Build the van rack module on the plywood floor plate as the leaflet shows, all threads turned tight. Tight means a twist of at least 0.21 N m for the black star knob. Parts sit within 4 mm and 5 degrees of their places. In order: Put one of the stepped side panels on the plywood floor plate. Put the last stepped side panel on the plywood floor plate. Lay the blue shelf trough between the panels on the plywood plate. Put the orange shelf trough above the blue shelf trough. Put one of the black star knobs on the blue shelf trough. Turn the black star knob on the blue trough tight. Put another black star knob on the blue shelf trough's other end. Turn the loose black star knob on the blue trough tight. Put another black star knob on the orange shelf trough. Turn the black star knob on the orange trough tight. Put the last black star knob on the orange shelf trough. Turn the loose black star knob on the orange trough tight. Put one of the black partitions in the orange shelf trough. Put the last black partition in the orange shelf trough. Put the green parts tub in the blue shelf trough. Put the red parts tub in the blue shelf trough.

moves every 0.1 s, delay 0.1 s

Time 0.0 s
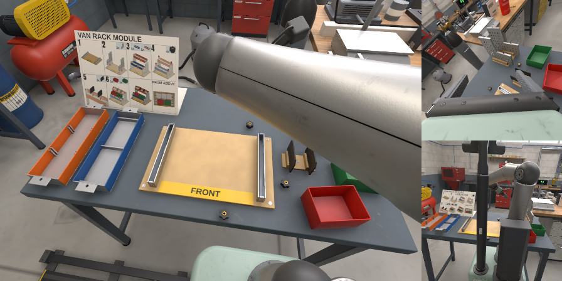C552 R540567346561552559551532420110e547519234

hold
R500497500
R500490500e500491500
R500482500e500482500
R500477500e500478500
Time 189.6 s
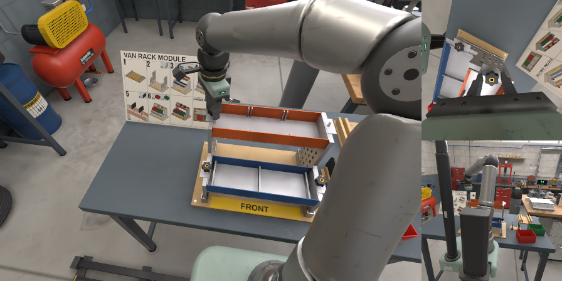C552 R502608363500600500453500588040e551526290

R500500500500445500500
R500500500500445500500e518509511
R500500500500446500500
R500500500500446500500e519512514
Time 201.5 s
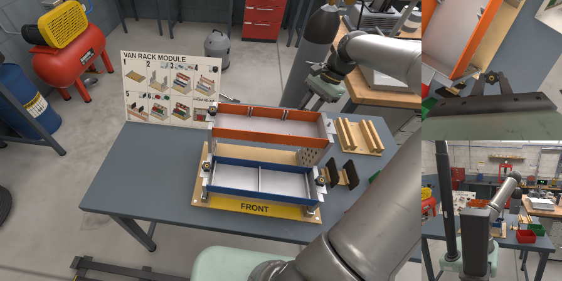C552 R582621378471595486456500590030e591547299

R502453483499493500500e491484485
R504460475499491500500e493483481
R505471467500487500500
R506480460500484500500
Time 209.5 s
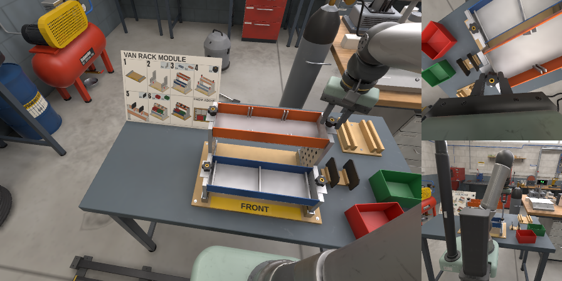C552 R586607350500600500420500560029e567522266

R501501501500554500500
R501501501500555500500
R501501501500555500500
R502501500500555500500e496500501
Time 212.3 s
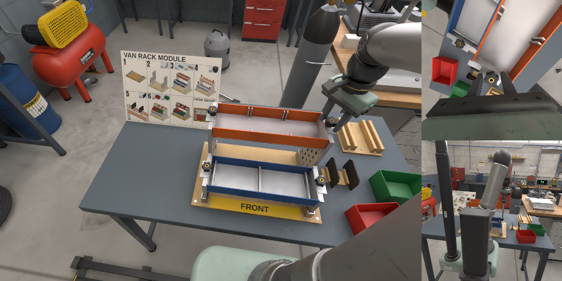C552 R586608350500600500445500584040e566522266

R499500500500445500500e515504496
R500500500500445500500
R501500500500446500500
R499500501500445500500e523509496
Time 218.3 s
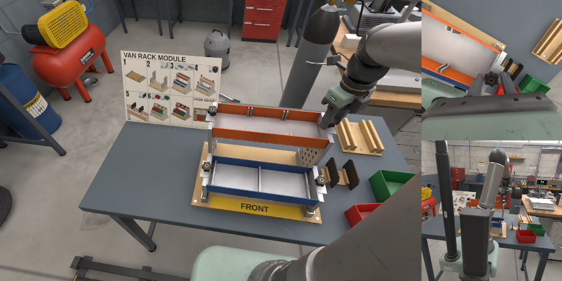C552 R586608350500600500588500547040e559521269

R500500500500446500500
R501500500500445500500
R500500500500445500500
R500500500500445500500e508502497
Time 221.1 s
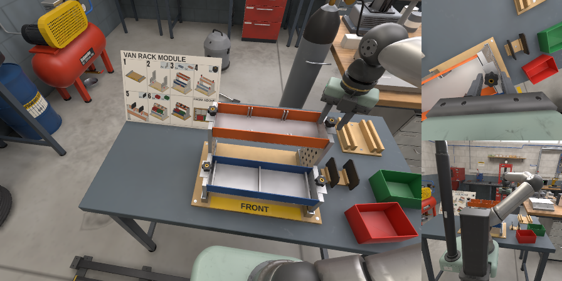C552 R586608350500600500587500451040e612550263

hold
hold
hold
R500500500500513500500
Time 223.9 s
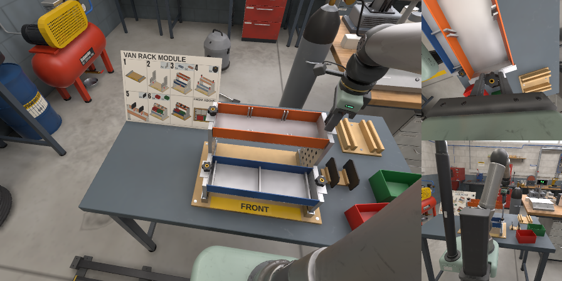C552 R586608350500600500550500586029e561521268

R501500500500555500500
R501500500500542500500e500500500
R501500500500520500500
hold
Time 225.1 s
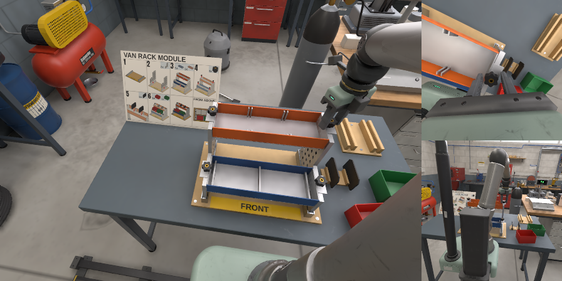C552 R586608350500600500592500539040e560521269

R500500499500446500500
R500500500500445500500
R500500500500445500500e508501498
R500500500500445500500
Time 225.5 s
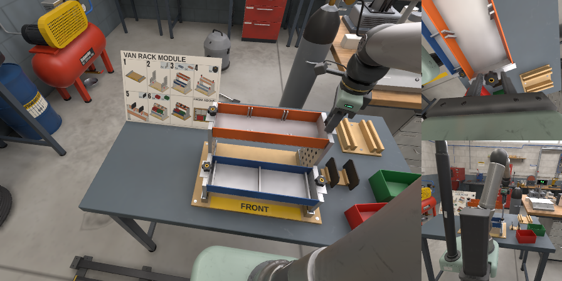C552 R586608350500600500536500593040e561521268

R500500499500445500500
R499500500500445500500e509502498
R500500500499445500500
R501500500500445500500
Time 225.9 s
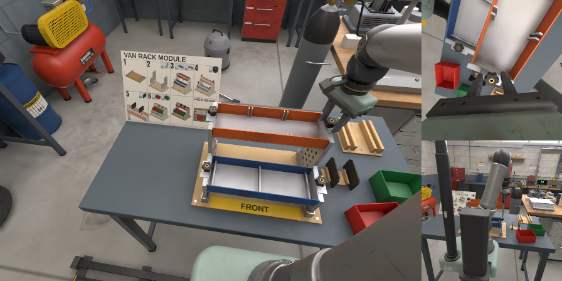C552 R586608350500600500454500589040e564521267

R500501500500445500500e512503496
R500500500500445500500
R500500500500446500500
R500500500500446500500e518506496
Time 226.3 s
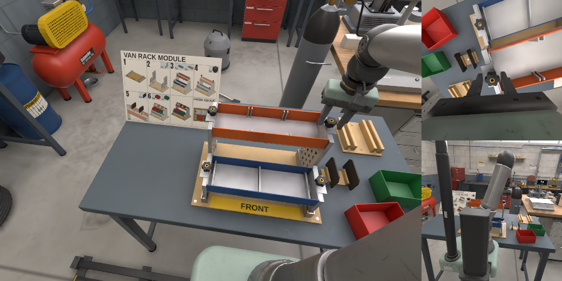C552 R586608350500600500403500526040e569523265

R500500500500445500500
R501500500500445500500e525509495
R499500500500445500500
R500501500500446500500e530514496
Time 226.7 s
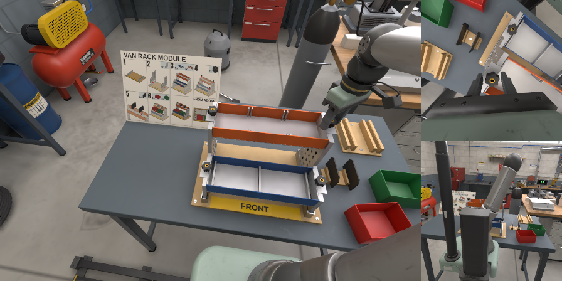C552 R586608350500600500416500445040e578525263

R500501500500445500500
R500500500500445500500
R500500500500446500500e532520499
R500500500500446500500
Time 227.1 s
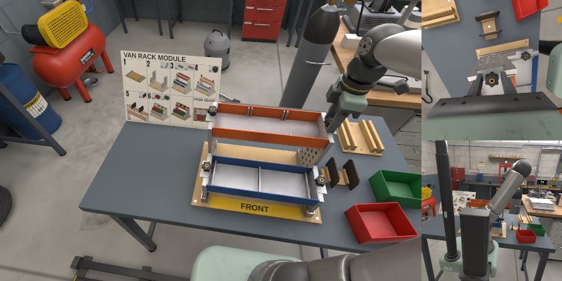C552 R586608350500600500484500401040e591532261

R500500500500445500500
R500500500500449500500
R500500500500469500500
R500500500500489500500
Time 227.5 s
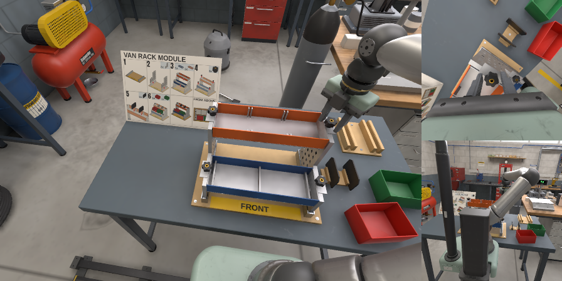C552 R586608350500600500557500418040e604542262

hold
R500501500500501500460
hold
hold
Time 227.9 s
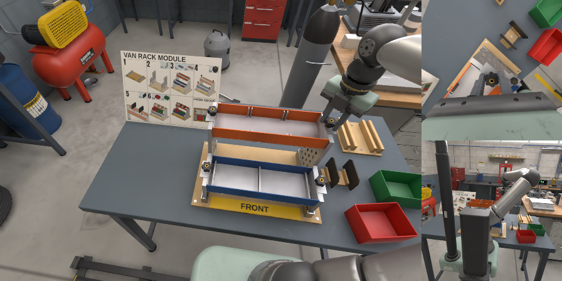C552 R586608350500600500560500420030e606543262

R500500500500500500500
R500500500500504500500
R500500500500523500500e491492498
R500500500500544500500
R500500500500553500500
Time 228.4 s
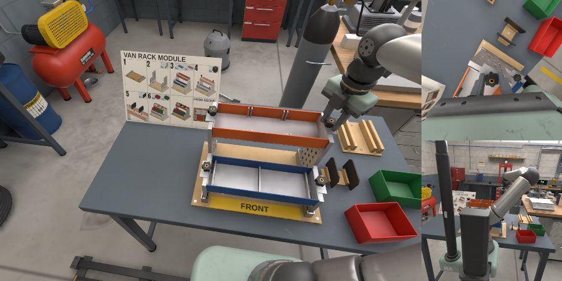C552 R586608350500600500539500408030e604542262

R500500500500554500500
R500500500500555500500
R500500500500555500500e469481503
R500500501500555500500
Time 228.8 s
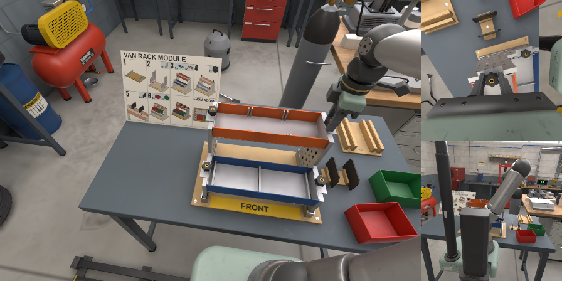C552 R586608350500600500458500409030e590531261

R500500501500555500500
R500500501500554500500e473489506
R500500501500554500500
R500500501499555500500
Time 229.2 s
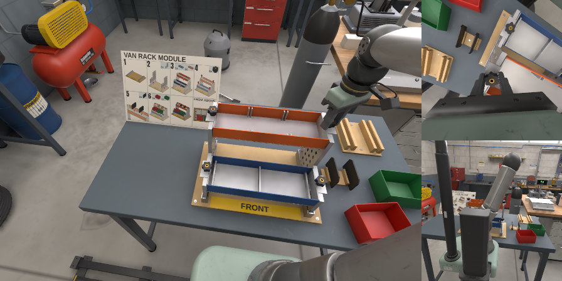C552 R586608350500600501405500470030e577525263

R500500501499555500500e483495506
R501500501500554500500
R501500501500555500500
R501500501500555500500
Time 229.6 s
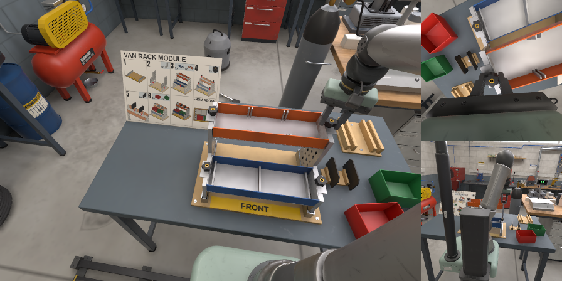C552 R586608350500600500414500551030e568522266

R501500501500555500500e493499503
R501500501500554500500
R501500501500554500500
R501500501500555500500
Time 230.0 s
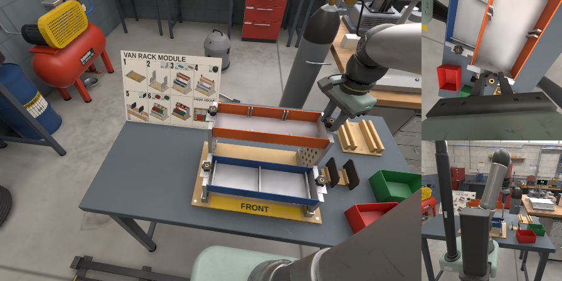C552 R586608350500600500480500598030e564521267

R502500500500555500500
R502500500500555500500
R501500500500555500500e498500501
R501500500500555500500
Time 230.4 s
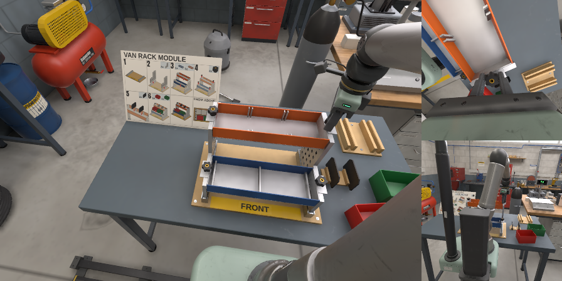C552 R586608350500600500560500580030e560521268

R501500500500551500500
R501500500500531500500
R501500499500510500500
hold
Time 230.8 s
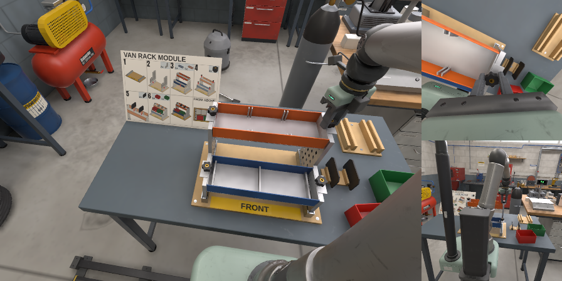C552 R586608350500600500594500534030e559521269

R501500499500500500500
hold
R501500499500499500510
hold
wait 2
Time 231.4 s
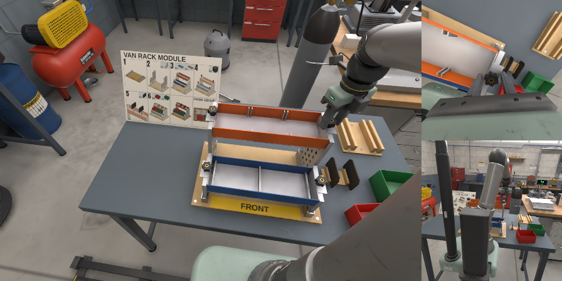C552 R586608350500600500594500533040e559521269

R499500501500496500500
R500500500500477500500
R500501500500456500500
R500501500500447500500e507501498
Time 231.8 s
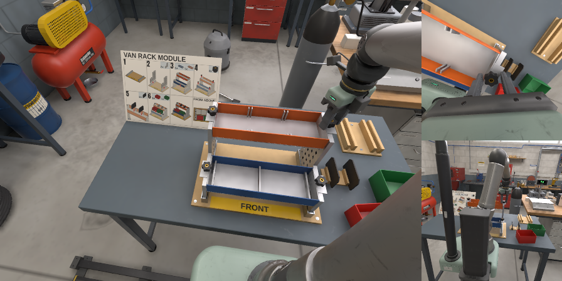C552 R586608350500600500588500547040e559521269

R500500500500445500500
R500500500500445500500
R499500500500445500500
R500500500500445500500e509501498
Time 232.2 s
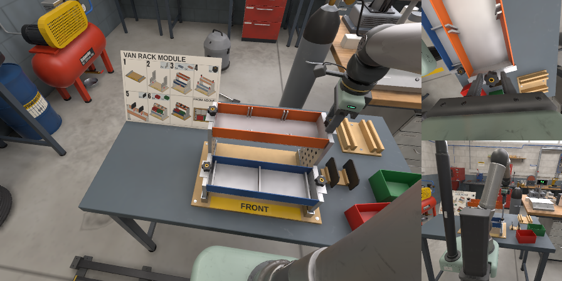C552 R586608350500600500526500597040e561521268

R501500500500445500500
R501500500500445500500
R499500500500445500500
R500500500500446500500e513503497
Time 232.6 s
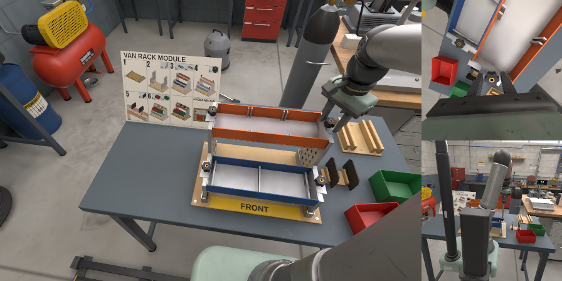C552 R586609350500600500445500584040e565521267

R500500500500445500500
R501500500500445500500
R499500500500445499500e518506496
R500500500500446500500
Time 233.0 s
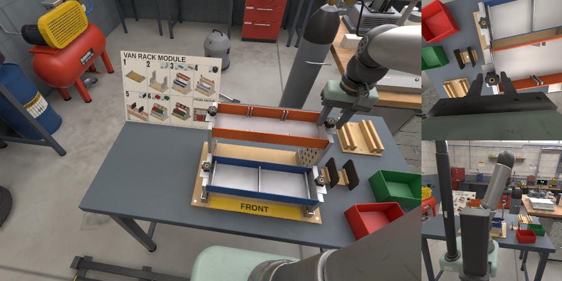C552 R586609350500600500401500515040e570523265

R501500500500446500500
R500500500500445500500e526511495
R499501500500445500500
R500501500500445500500
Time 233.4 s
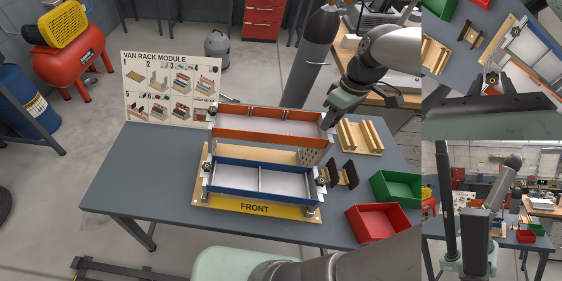C552 R586608350500600500422500437040e581526263

R500500500500445500500e532517497
R500500500500445500500
R501500500500446500500
R499500500500446500500e532524501
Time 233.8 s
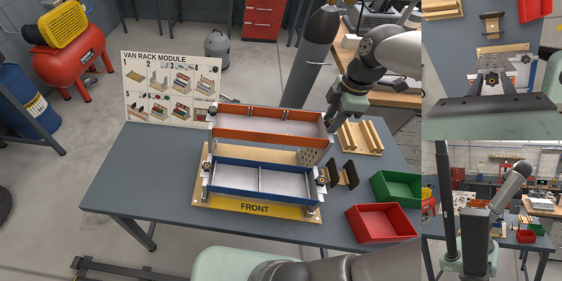C552 R586609350500600500495500400040e594534261

R500500500500449500500
R501501500500468500500
hold
hold
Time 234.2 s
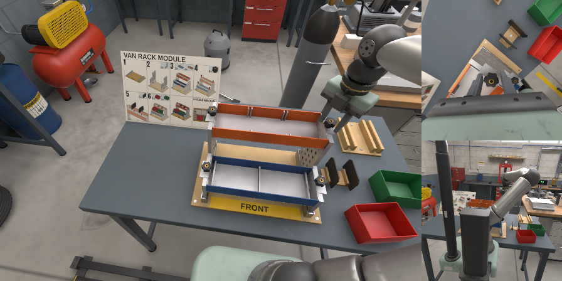C552 R586609350500600500559500419040e605543262

R500500500500500500460
hold
hold
hold
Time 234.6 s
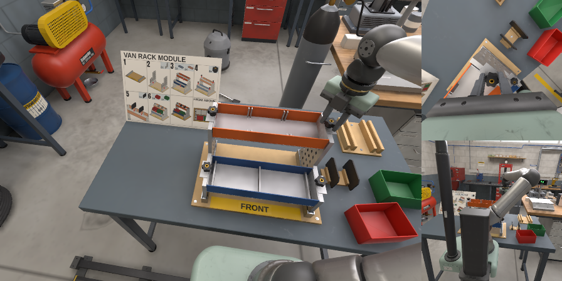C552 R586609350500600500560500420029e605543262

R500500500500504500500
R500500500500522500500
R500500500500541500500
R500500500500549500500
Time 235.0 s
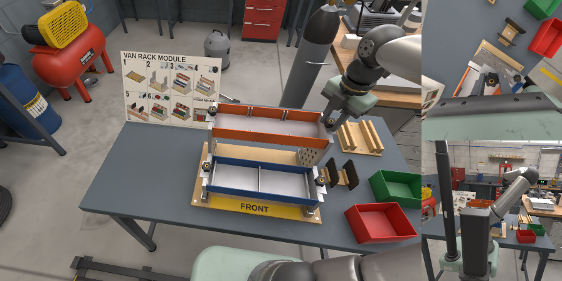C552 R586609350500600500541500409029e603541262

R500500500500550500500e473481499
R499500500500550500500
R500500500500550500500
R500500501500550500500
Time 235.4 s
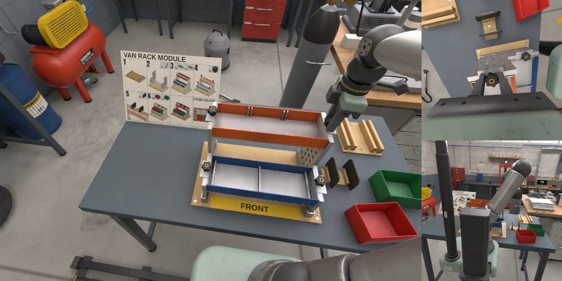C552 R586609350500600500466500406029e591532261

R500500501500551500500e473487505
R500500501500551500500
R500500501500550500500
R500500501500550500500
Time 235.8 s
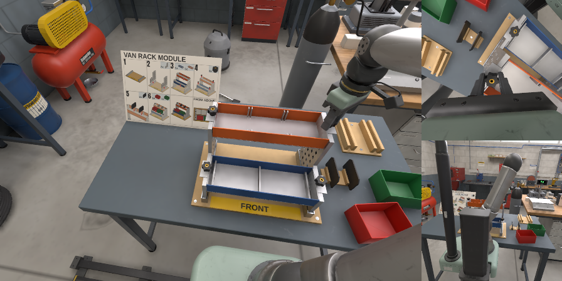C552 R586609350500600500410500456029e578525263

R500500501500550500500e484495505
R500500501500550500500
R501500502500550500500
R501500501500551500500
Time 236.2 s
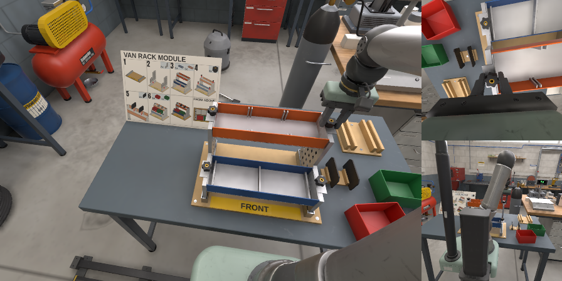C552 R586609350500600500405500531029e570523265

R501500501500550500500
R501500501500550500500e494499503
R501500501500550500500
R502500501500551500500
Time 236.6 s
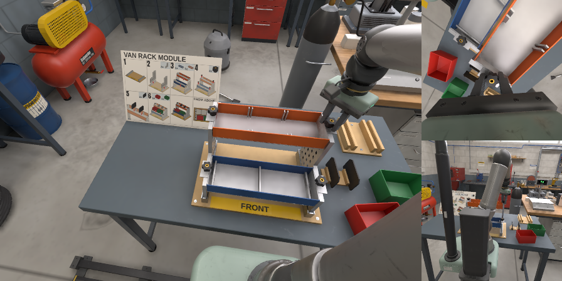C552 R586609350500600500453500588029e565521267

R502500501500551500500
R502500501500550500500
R502500500500550500500
R502500500500549500500e498499501
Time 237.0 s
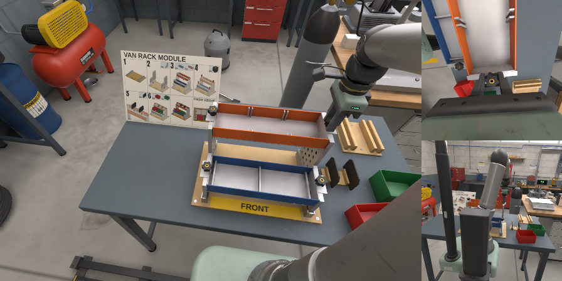C552 R586609350500600500528500596029e561521268

R502500500500546500500
R502500500500542500500
R501500499500539500500
R501500499500535500500
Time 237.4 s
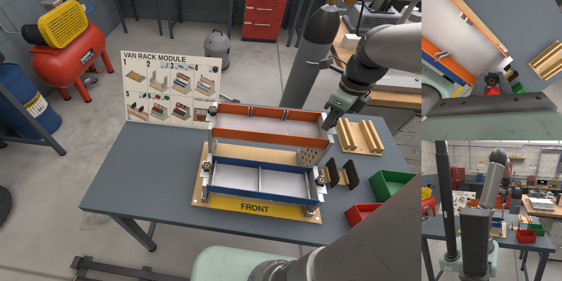C552 R586609350500600500580500559029e560521269

R501500500500530500500
R500500501500518500500
R501500501500507500500
R501500500
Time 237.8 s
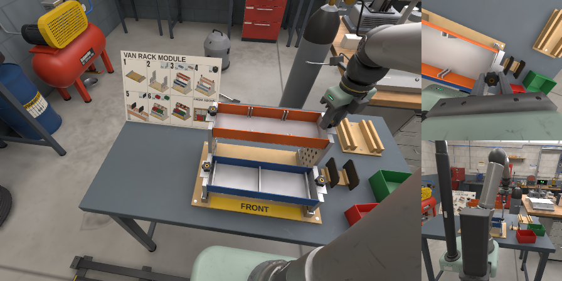C552 R586609350500600500596500529030e559520269

hold
R501500500500503500500
R501500500499516500500
R501500500499528500500
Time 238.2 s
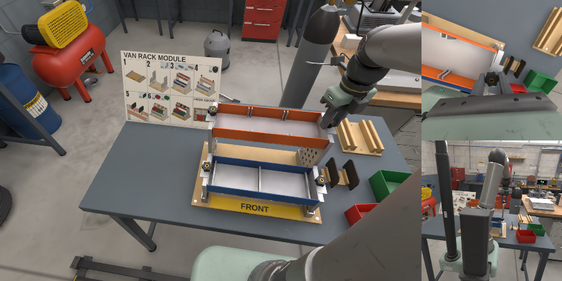C552 R586609350500600500597500525030e559520269

R501500501500521499500
R501500501500508499500
hold
hold
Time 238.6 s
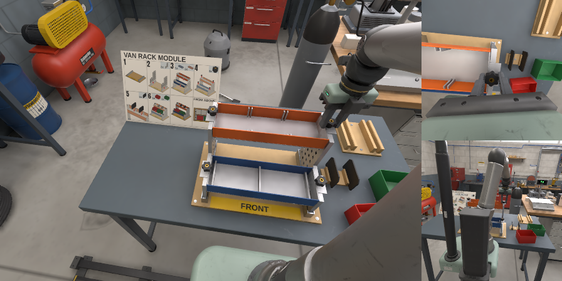C552 R586609350500600499600500502029e558520270

R501500501501502500511
hold
R500499500
R499492500
